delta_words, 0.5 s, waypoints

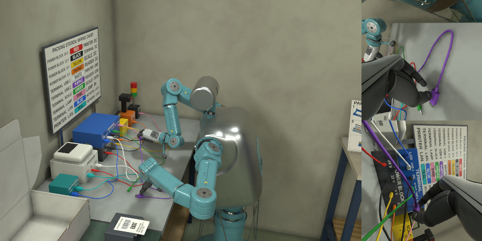R -178 879 1790, -54 49 68, -75 -64 -14, 5, tips 14 33 124, 16 60 126, 7 45 65. L -130 951 1395, -44 89 11, -37 -6 -93, 6, tips 15 -32 124, 16 -62 126, 7 -44 74. Base. Camera 974, 2 40 92, 100 -4 0

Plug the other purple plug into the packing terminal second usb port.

R right 0 close 5t501508498i501492498m500500500 L left 2 down 6 near 8 tipnear 10 ccw 4 tipleft 3 close 1t500499500i499501500m500500500 B500500500
